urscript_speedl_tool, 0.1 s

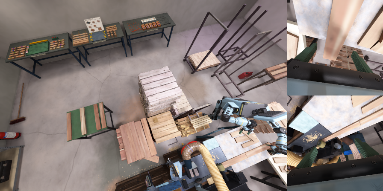R 1498 1542 33, -6 79 -61, 100 2 -7, 110. L 2068 1798 -193, 25 96 10, -35 0 94, 102. Base. Camera 1889, 0 92 39, 100 0 0

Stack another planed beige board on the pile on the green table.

speedl(in_tool([0.000, 0.000, 0.000, 0.00, 0.00, 0.00]), a=5) # right
rq_move(1) # right
speedl(in_tool([0.065, 0.005, 0.018, -0.01, 0.19, 0.05]), a=5) # left
rq_move(19) # left
set_base([0.000, 0.000, 0.00])
